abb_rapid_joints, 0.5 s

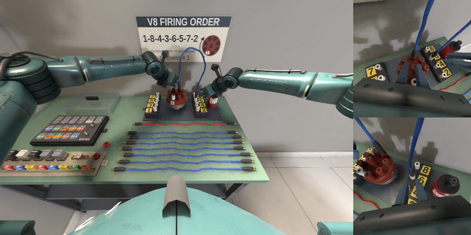R joints 98 37 -109 82 82 -34 19, 661 -139 116, 61 35 -71, 55 -83 6, 19. L joints 100 19 -104 73 80 -42 28, 674 16 167, 61 -36 -70, -56 -83 -5, 19. Torso joints 375. Base. Head 0 43. Camera 112 0 458, 73 0 -68, 0 -100 0
T_ROB_R: MoveAbsJ [97.6,36.7,-108.6,82.0,81.7,-34.4,18.5], vmax, fine, tool0;
T_ROB_R: g_MoveTo 18.8;
T_ROB_L: MoveAbsJ [99.9,19.2,-103.9,72.6,79.8,-41.6,27.6], vmax, fine, tool0;
T_ROB_L: g_MoveTo 18.8;
Set_torso [375.3];
Set_base [0.0,0.0,0.0];
Set_head [0.0,43.0];

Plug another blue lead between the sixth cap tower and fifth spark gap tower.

T_ROB_R: MoveAbsJ [104.5,36.7,-111.0,84.0,92.4,-53.1,-0.3], vmax, fine, tool0;
T_ROB_R: g_MoveTo 26.8;
T_ROB_L: MoveAbsJ [106.0,22.1,-105.1,77.6,92.2,-60.0,9.0], vmax, fine, tool0;
T_ROB_L: g_MoveTo 26.8;
Set_torso [376.2];
Set_base [-0.1,0.0,0.0];
